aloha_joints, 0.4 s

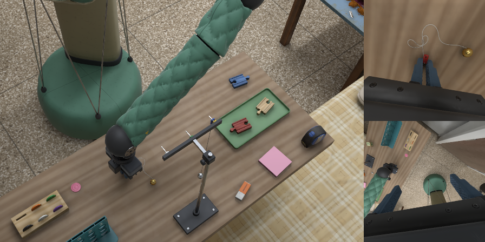R joints 118 15 -84 73 -67 109 -116, 793 64 578, 0 0 -100, 0 -100 0, 110. L joints -62 133 36 104 103 -55 4, 759 369 18, 0 0 -100, 63 77 0, 9. Torso joints 611. Camera 1319 545 1312, -51 -2 -86, -13 99 5
[-1.081, 2.317, 0.629, 1.812, 1.797, -0.957, 0.073, 0.08, 2.058, 0.253, -1.464, 1.268, -1.175, 1.910, -2.033, 1.00, 0.611]

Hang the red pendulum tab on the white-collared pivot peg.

[-0.925, 2.293, 0.599, 1.881, 1.715, -1.035, -0.005, 0.00, 2.059, 0.255, -1.464, 1.270, -1.175, 1.909, -2.032, 1.00, 0.611]
